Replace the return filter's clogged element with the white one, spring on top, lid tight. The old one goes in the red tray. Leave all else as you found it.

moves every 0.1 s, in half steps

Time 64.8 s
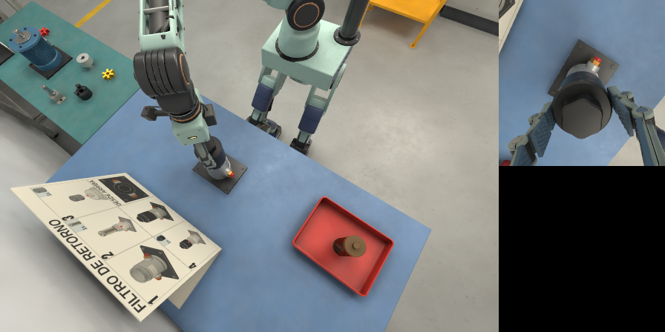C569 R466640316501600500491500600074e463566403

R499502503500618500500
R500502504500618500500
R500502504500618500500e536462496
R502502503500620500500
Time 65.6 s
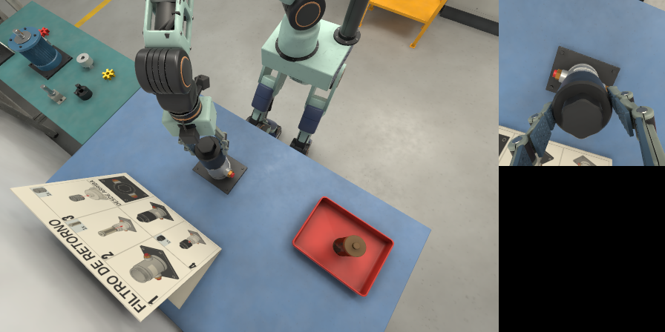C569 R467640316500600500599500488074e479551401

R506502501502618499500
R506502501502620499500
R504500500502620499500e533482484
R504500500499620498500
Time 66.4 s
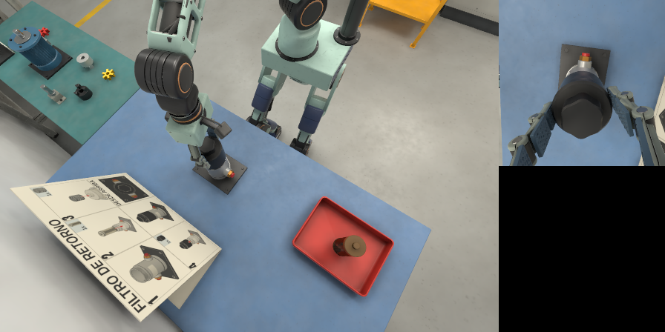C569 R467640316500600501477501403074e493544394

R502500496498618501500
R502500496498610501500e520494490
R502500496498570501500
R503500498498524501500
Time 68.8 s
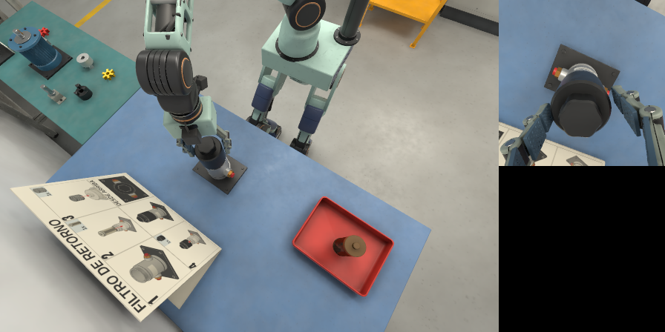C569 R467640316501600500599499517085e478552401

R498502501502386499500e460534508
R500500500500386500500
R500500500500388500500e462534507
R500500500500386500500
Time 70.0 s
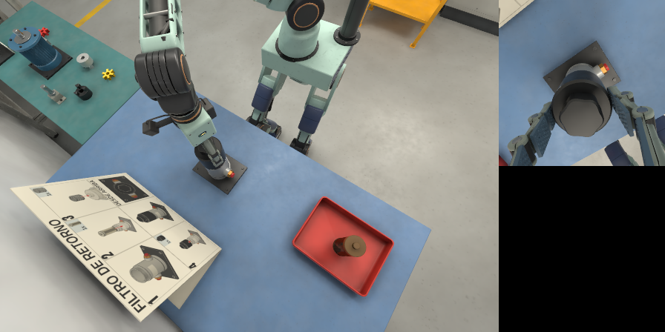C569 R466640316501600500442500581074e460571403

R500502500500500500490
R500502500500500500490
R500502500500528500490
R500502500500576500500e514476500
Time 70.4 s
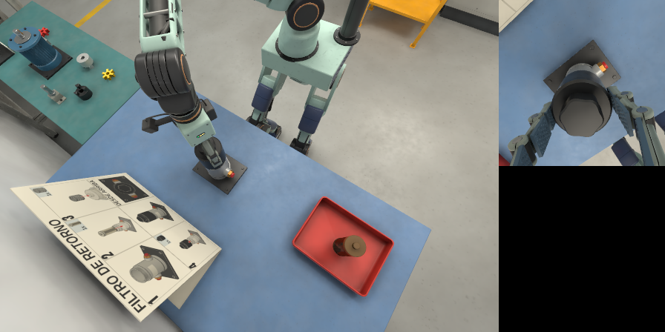C569 R466640316501600500449500586074e461570403

R500502500500606500500
R500502500500616500500
R500502500500618500500e531462497
R500502500500620500500
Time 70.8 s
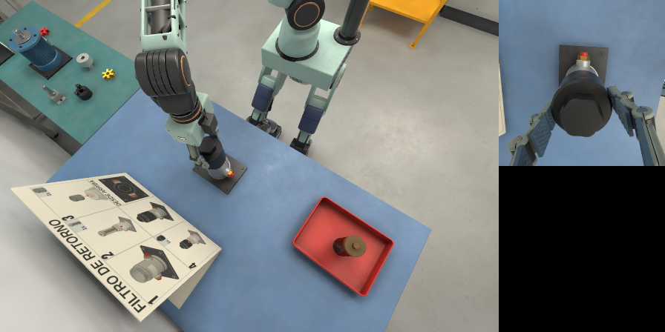C569 R467640316501600500540500592074e467562403

R500502500500620500500
R501502502500618500500e535466492
R501502502502618499500
R501502502502618499500
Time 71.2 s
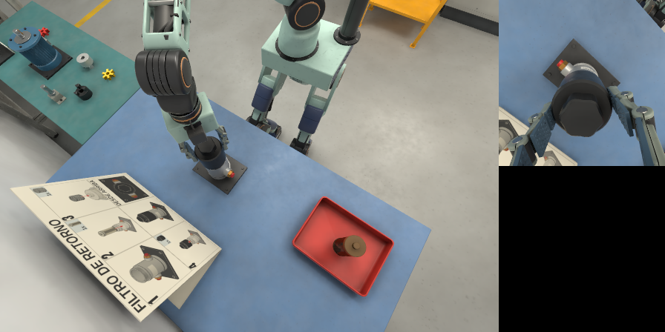C569 R467640316501600500596500526074e475554402

R501502502502618499500e536474486
R501502502502618499500
R501502502502620499500
R503502501502618499500e534480486
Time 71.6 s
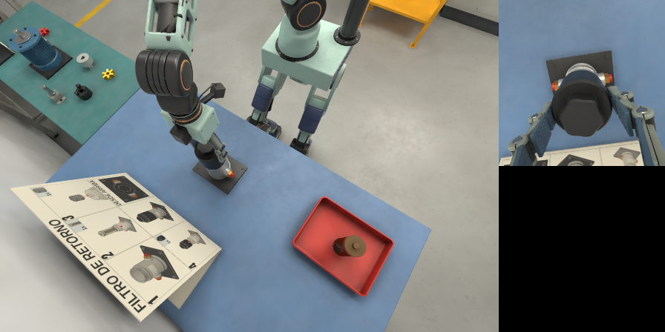C569 R466640316500600500581500442074e484548399

R503500501502618499500
R503500501499620498500
R503500501500620500500e529486489
R503500501500616500500
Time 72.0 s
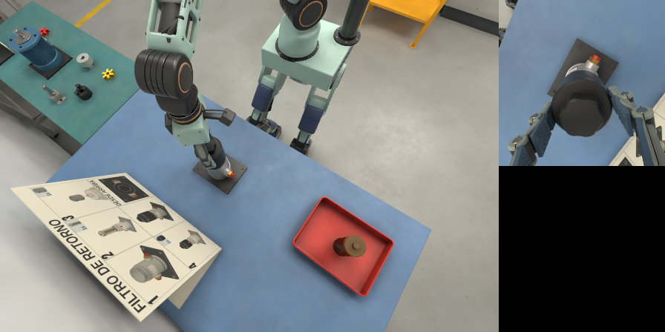C569 R466640316500600501505500400074e490545396

R503500501500616500500
R503500501500618500500
R504500500500618500500e524492490
R504500500500618500500
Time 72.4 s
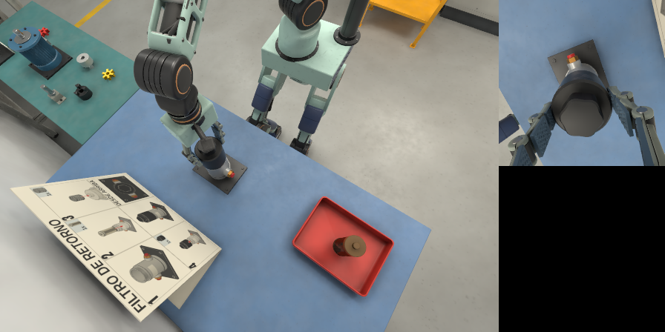C569 R466640316501600501426501433074e496543393

R504500500500590500500
R503500498500546500500
hold
hold
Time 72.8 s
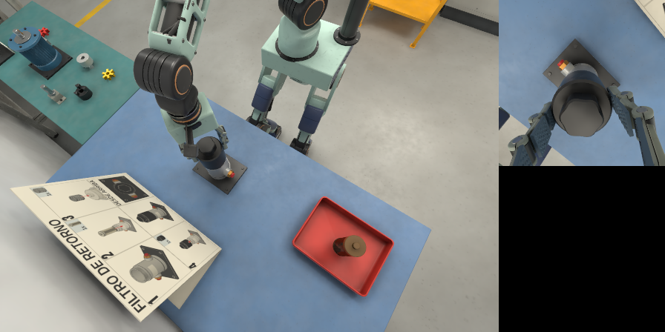C569 R467640316501600500409501460074e499542392

R503500498500498500511
hold
hold
hold
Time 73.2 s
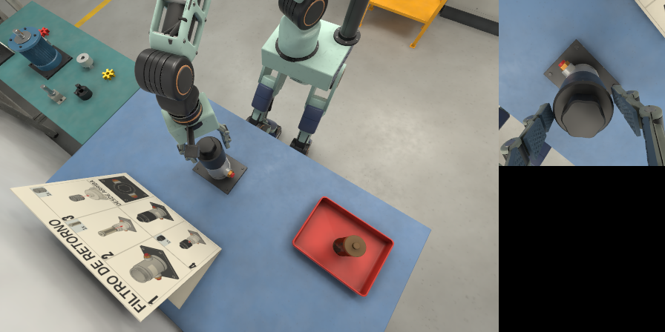C569 R467640315501600500409501459085e499542392

R500500500500492500500
R500500500500452500500
R498500501500408500500e480504513
R498500501500388500500
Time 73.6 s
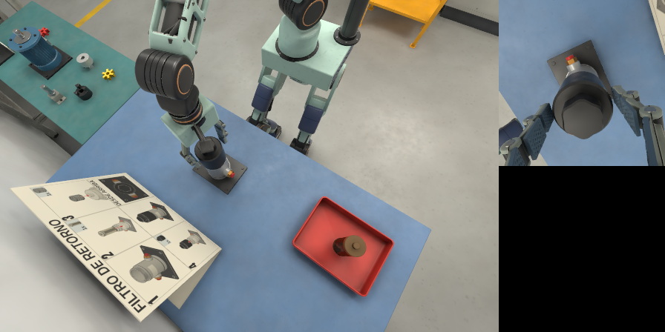C569 R467640315501600500429501430085e497542393

R500502500500386500500
R502502499500384500500e474510514
R500500500500384500500
R498500501500388500500e469514515
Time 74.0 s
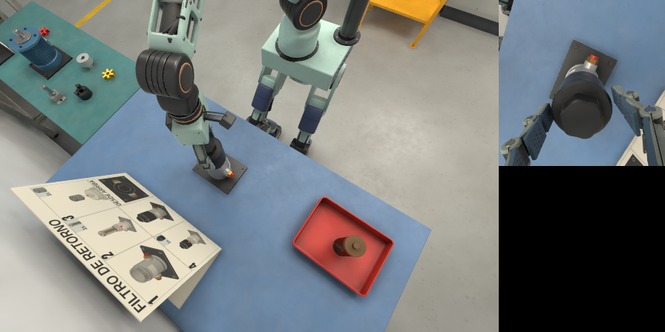C569 R467640316500600500518500402085e491544395

R500500500500386500500
R498500501500386500500
R500500500502384499500e464520514
R500502500502386499500
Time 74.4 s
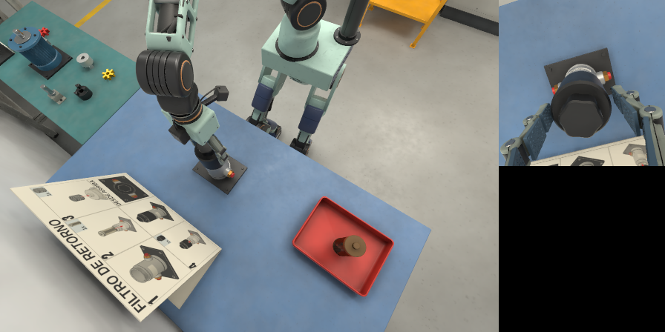C569 R467640316501600500586500449085e484548398

R500502500500386500500
R500500500500384500500e462526515
R501500502500386500500
R498502501500388500500
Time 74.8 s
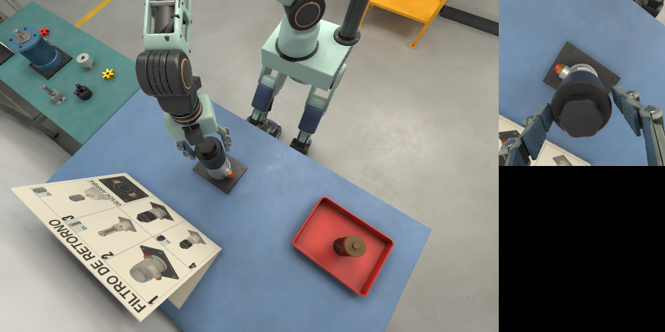C569 R467640316501600500597499522085e476553401

R500500500500386500500e462534507
R500500500500386500500
R497502499500386500500e463538505
R502500499500386500500
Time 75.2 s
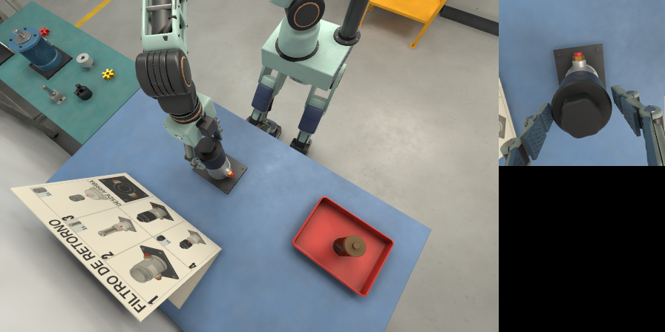C569 R466640316501600500547500589085e468561403

R500500500500386500500e466540502
R500500500500388500500
R500502500500392500460e471538499
R500502500501434502460
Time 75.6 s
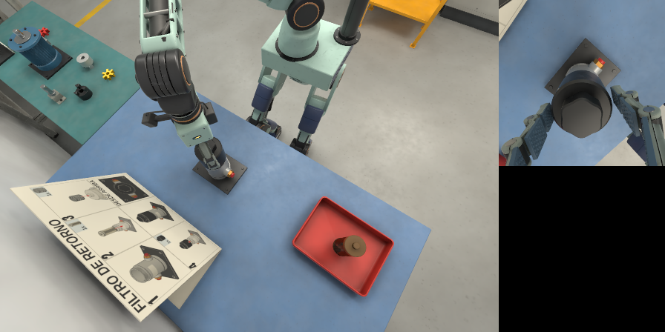C569 R466641316501600500459500591079e462569403

R500500500500476500460
R501500502500496500460
R501500502500500500490
R501500502500502500490
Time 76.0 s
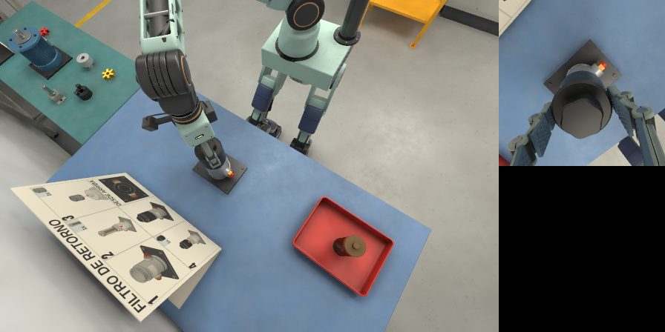C569 R466641316501600500455500589074e461570403

R501500502500510500490
R501500502500550500500
R503500501500594500500e523470499
R503500501500616500500
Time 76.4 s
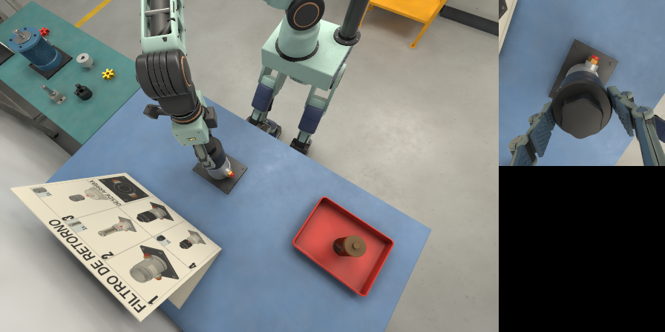C569 R466641316501600500501500600074e463566403

R503500501500618500500
R503500501500620500500e533462496
R503500501500622500500
R503500501500620500500
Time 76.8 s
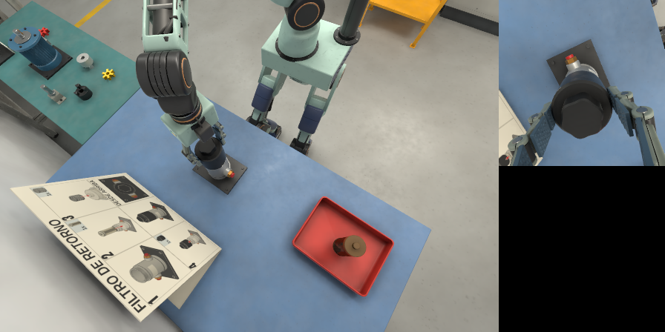C569 R466641316501600500578500562074e471558402

R503500501500618500500e539468490
R503500501500620500500
R502500499500622500500
R502500499500620500500e536474486
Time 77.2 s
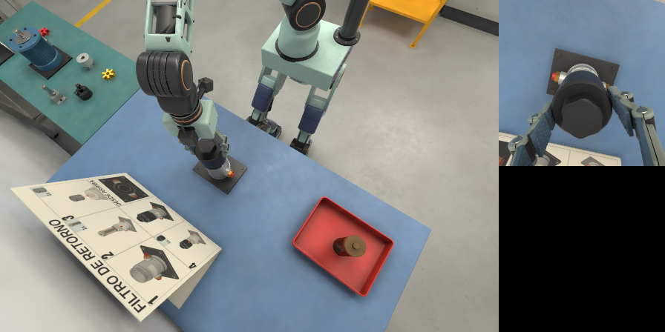C569 R467641316500600500597500478074e480551400

R502500499500618500500
R502500499500618500500
R502500499500618500500e532482487
R502500499500618500500
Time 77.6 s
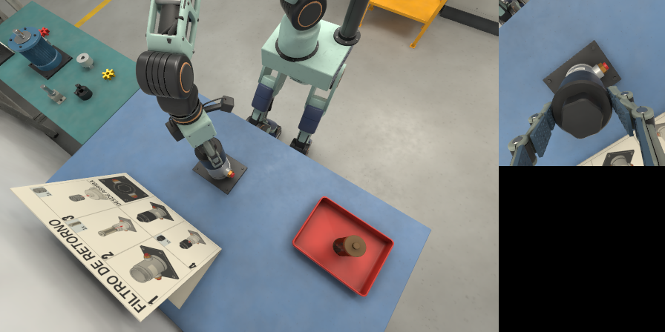C569 R467641316500600500544500410074e487546397

R502500499500618500500
R502500499500620500500
R503500501500618500500e527488490
R503500501500618500500
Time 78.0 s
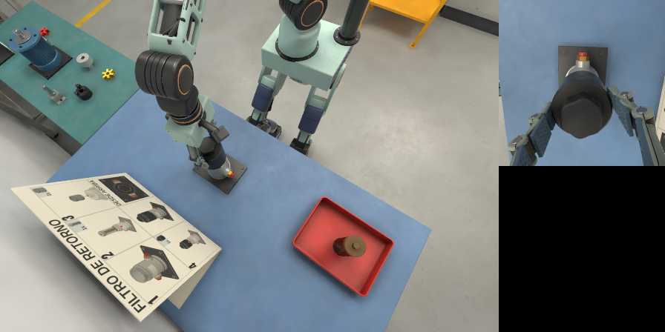C569 R467641316501600501468501405074e494543394

R503500501500618500500
R503500501500618500500e522492491
R503500501500610500500
R503498501500568500500
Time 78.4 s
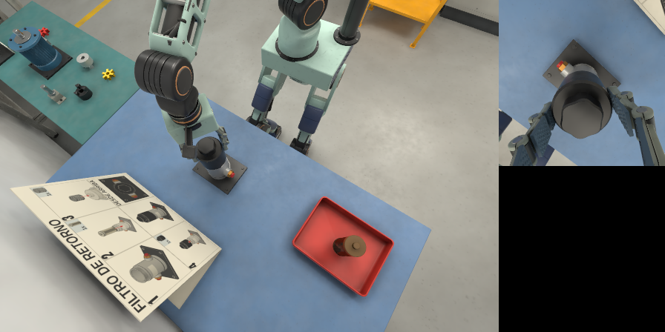C569 R467641316501600500405501470074e499542392

R503498501500524500500
hold
hold
R500500500500500500500
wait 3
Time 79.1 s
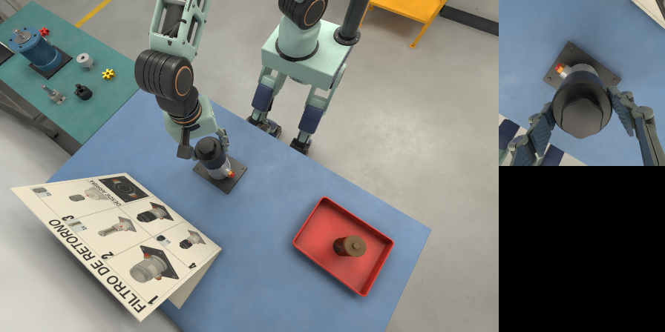C569 R467641316501600500403501474074e499542391

R500500500500498500511
hold
R500500500500500500500
hold
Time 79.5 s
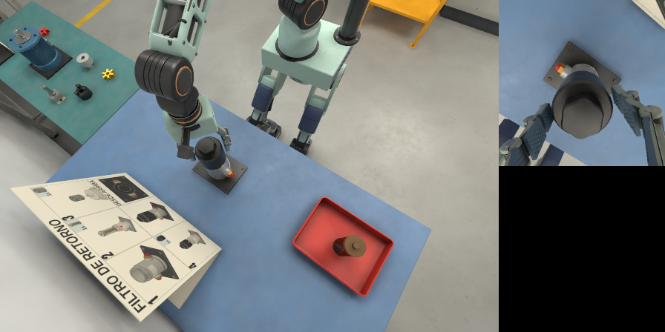C569 R467641316501600500403501474085e499542391

R500500500500496500500
R500500500500460500500
R503500501500412500500
R503500501500386500500
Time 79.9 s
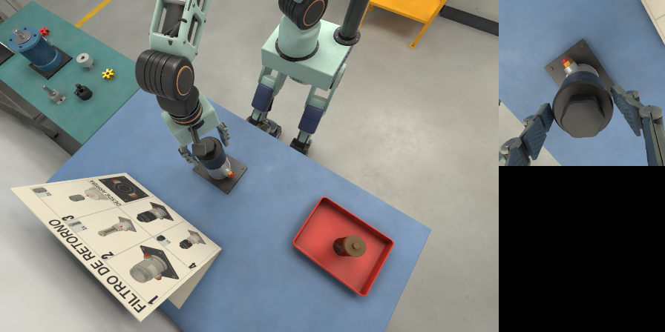C569 R467641316501600500423501436085e498542392

R500500500500382500500e475508513
R500500500500380500500
R498500501500380500500
R500500500500382500500e469512515
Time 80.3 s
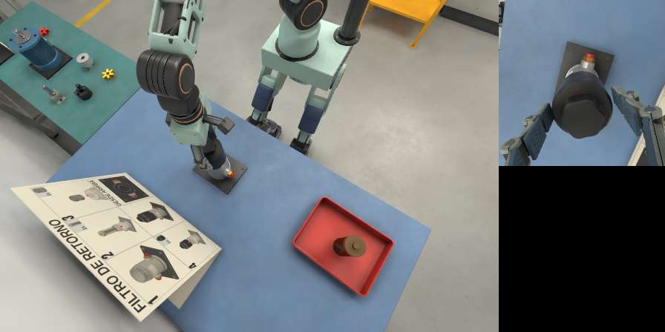C569 R467641316500600500502500400085e493543395

R500500500500384500500
R498500501500382500500
R500500500502380499500e464518514
R500502500502382499500
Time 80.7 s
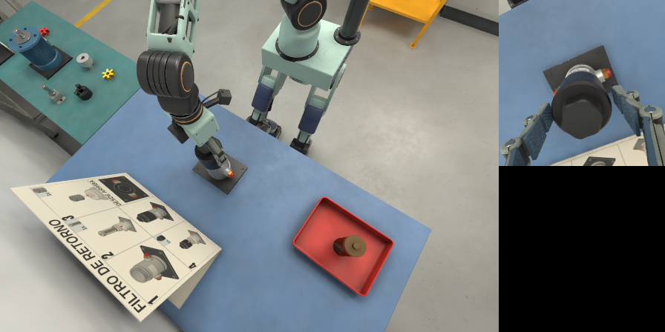C569 R467641316501600500579500439085e486547398

R500502500500382500500e462524515
R500500500500382500500
R500500500500382500500
R500500500500382500500e460530511
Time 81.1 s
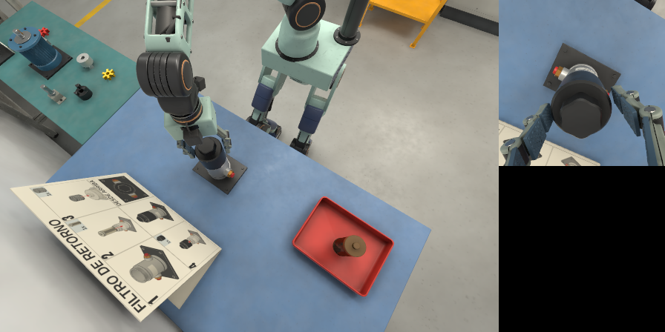C569 R467641316500600500597500523085e478552400

R500500500500380500500
R498502501500382500500
R500502500500382500500e462538507
R500500500500382500500
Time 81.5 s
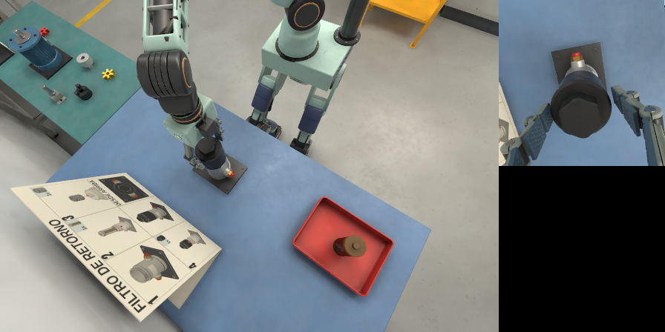C569 R467641316501600500543500590085e470559403

R500500500500386500460
R500500500500420500460e475528502
R500502500500468500460
R500502500500496500460
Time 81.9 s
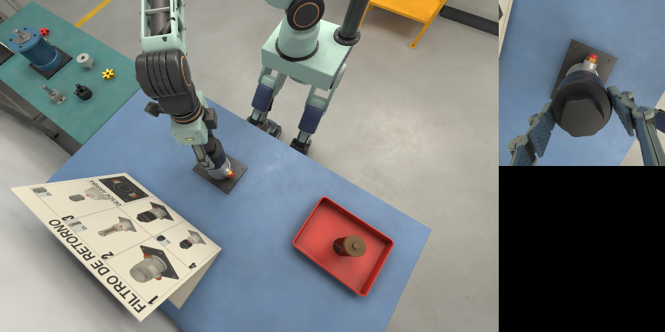C569 R466641316501600500497500600074e464565403

R500502500501502502490
R500502500501502502490
R500502500500504500490
R500502500502540499500
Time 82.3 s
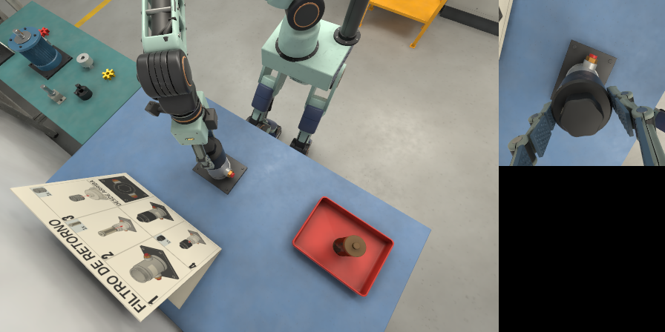C569 R466641316500600500499500600074e465565403

R500502500502586499500
R500502500502612499500e532466494
R501502502502618499500
R501502502502618499500e534468490
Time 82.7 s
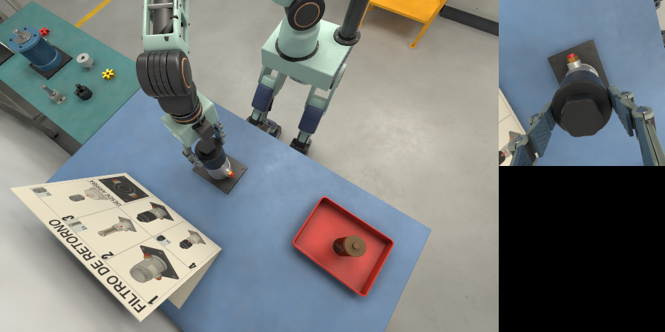C569 R466641316501600500567500574074e471557402

R501502502502618499500
R501502502502618499500
R501502502502616499500e534474486
R501502502502618499500
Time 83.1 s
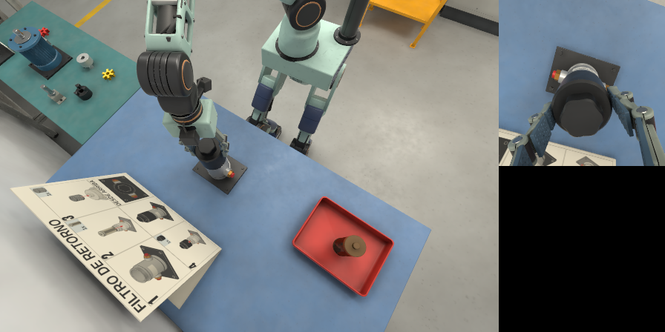C569 R466641316500600500599500483074e480551400

R503502501502618499500
R503502501501618497500e532484487
R503502501499618498500
R503502501499620498500
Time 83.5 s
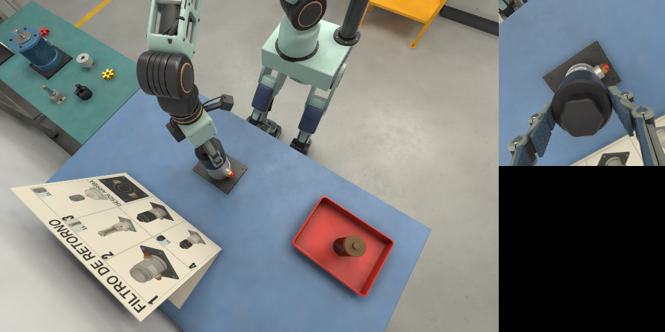C569 R466641316500600500558500419074e488546397

R503502501499618498500e526486488
R503502501499618498500
R503502501499618498500
R503502501499606498500
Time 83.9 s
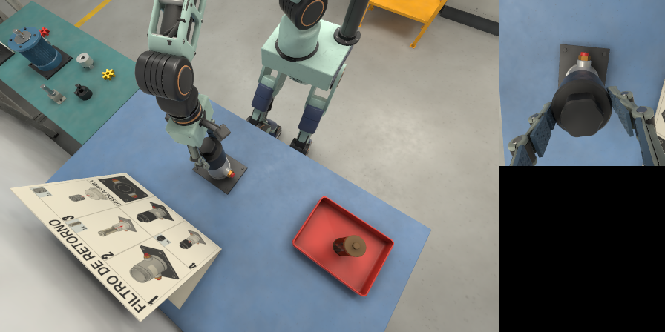C569 R466641316501600501464501407074e494543394

R503502501498590501500e517494494
R503500501498574501500
R503500501498562501500
R503500501498550501500
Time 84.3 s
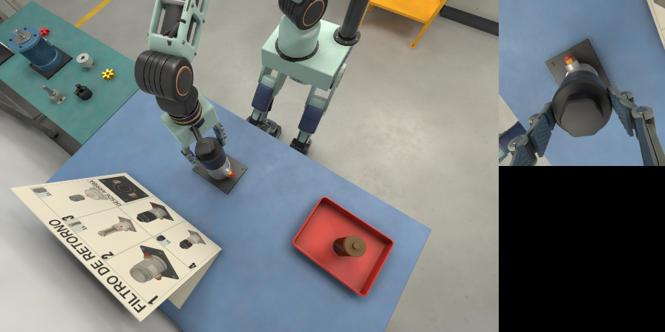C569 R467641316501600501422501438074e497542392

R503500501498544501500
R503500498498536501500
R503500498498530501500
R503500498498524501500
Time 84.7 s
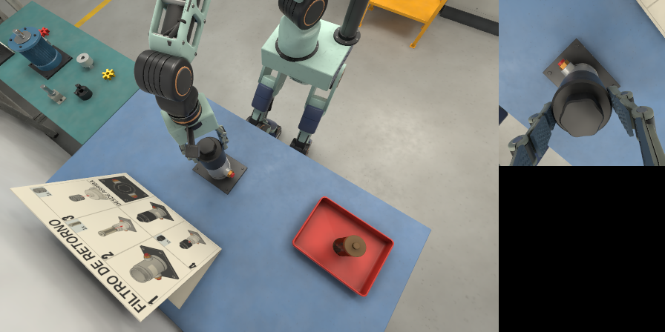C569 R467641316501600501409501459074e499542391

R502500499498516501500
R503500498498512501500
R500500500500500500500
hold
hold
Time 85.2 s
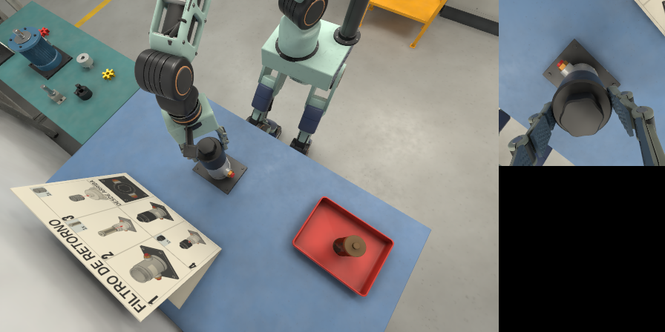C569 R467641316501600500408501461073e499542391

hold
hold
R500500500500498500526
hold
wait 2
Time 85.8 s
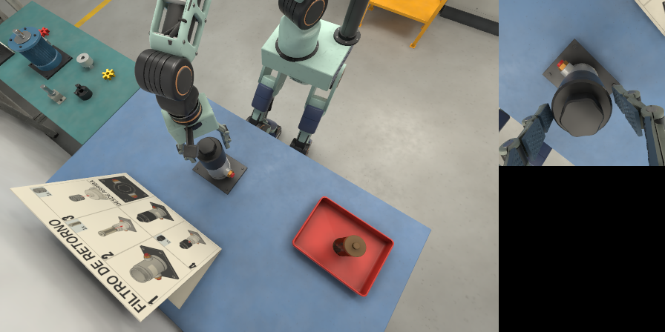C569 R467641316501600500408501461087e499542391

hold
hold
R500492500
R500472500
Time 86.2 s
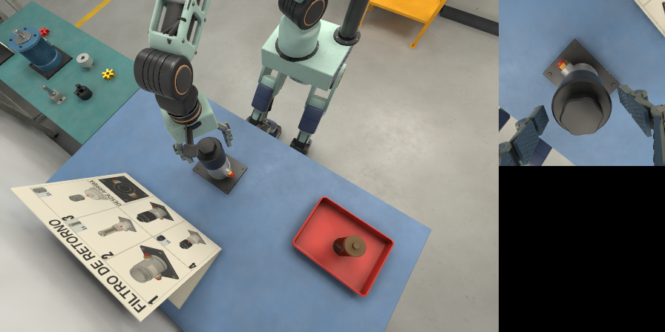C569 R467640316501600500408501460100e499542391

R500448500
R500422500
R505410504497500502500
R511414514486500509500
